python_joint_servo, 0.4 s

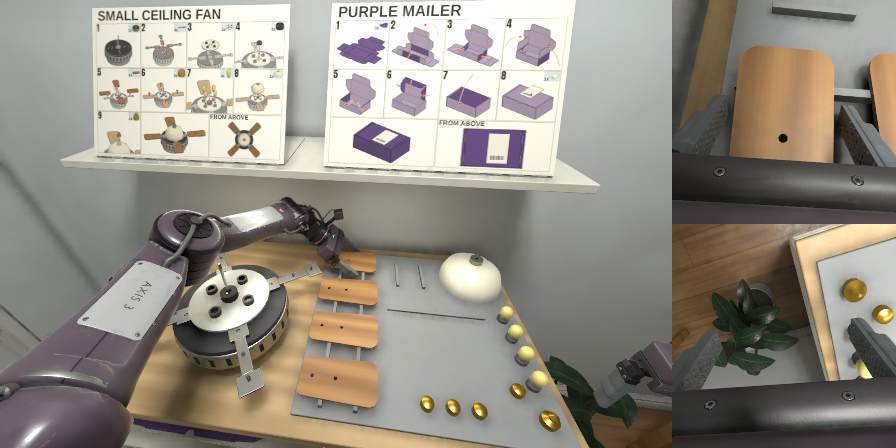R joints 146 61 -145 110 -79 21 129, 434 -359 942, 0 0 -100, 0 100 0, 110. L joints 89 26 -123 40 -19 58 -115, 707 161 844, 14 -73 -67, -98 -19 0, 94. Torso joints 649. Base. Head 19 34. Camera 140 28 1379, 78 26 -57, 32 -95 0
right.servo_j([2.541, 1.070, -2.531, 1.923, -1.374, 0.361, 2.248])
right.gripper.move(0.110)
left.servo_j([1.545, 0.449, -2.142, 0.702, -0.323, 1.018, -2.012])
left.gripper.move(0.094)
torso.move(0.649)
base.move(0.000, 0.000, 0.000)
head.move(0.325, 0.596)

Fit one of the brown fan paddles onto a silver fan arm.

left.servo_j([1.545, 0.447, -2.143, 0.696, -0.323, 1.022, -2.011])
left.gripper.move(0.069)
